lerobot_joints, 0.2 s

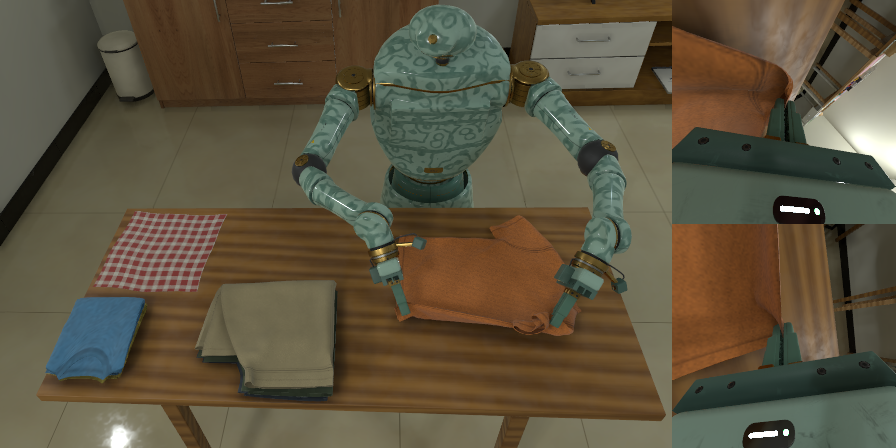R joints 95 26 -68 73 76 -65 -34, 793 -111 810, 63 33 -71, 75 0 66, 2. L joints 99 29 -67 50 -100 57 -109, 839 204 838, 60 -51 -62, 71 -1 70, 3. Torso joints 119. Base. Camera 1537 -152 1827, -70 -9 -70, -6 100 -7
{"right_j1.pos": 94.5, "right_j2.pos": 25.7, "right_j3.pos": -67.5, "right_j4.pos": 72.6, "right_j5.pos": 76.5, "right_j6.pos": -65.4, "right_j7.pos": -34.2, "right_grip.pos": 2, "left_j1.pos": 99.5, "left_j2.pos": 29.1, "left_j3.pos": -67.3, "left_j4.pos": 49.7, "left_j5.pos": -100.3, "left_j6.pos": 57.0, "left_j7.pos": -108.8, "left_grip.pos": 3, "t1.pos": 118.6, "forward.pos": 0.0, "left.pos": 0.0, "turn_left.pos": 0.0}

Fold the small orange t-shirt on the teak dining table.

{"right_j1.pos": 94.2, "right_j2.pos": 25.7, "right_j3.pos": -67.5, "right_j4.pos": 72.6, "right_j5.pos": 75.8, "right_j6.pos": -64.6, "right_j7.pos": -34.4, "right_grip.pos": 0, "left_j1.pos": 99.2, "left_j2.pos": 28.9, "left_j3.pos": -67.1, "left_j4.pos": 49.3, "left_j5.pos": -100.2, "left_j6.pos": 56.5, "left_j7.pos": -109.0, "left_grip.pos": 1, "t1.pos": 118.6, "forward.pos": 0.0, "left.pos": 0.0, "turn_left.pos": 0.0}
